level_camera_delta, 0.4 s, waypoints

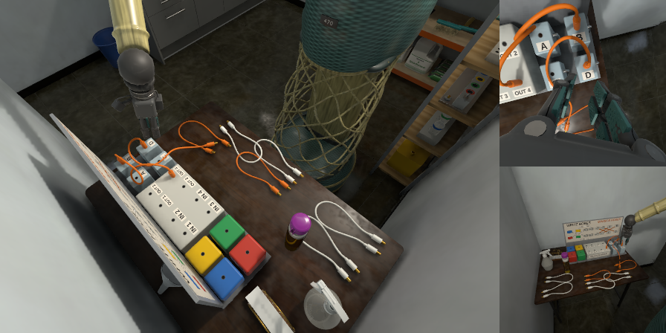R -348 633 525, -21 98 -5, -25 0 97, 34. Base. Camera 801, -3 86 51, 100 4 0

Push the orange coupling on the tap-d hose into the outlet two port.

R534457508503482473500 B500500500
